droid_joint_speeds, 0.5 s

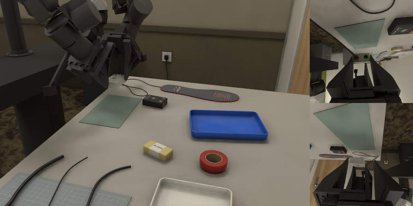R joints 26 10 132 8 56 -46, 348 -81 847, 12 69 -71, -99 15 -2, 62. L joints 33 20 125 -2 53 -39, 362 11 839, 8 -76 -64, 100 10 1, 42. Camera 816 -656 1129, -41 81 -43, 89 45 0

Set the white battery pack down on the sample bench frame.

[-0.15, -0.23, 0.28, -0.29, 0.31, 0.53, 0.17, 0.15, 0.08, 0.01, -0.40, 0.54, 0.70, 0.58]
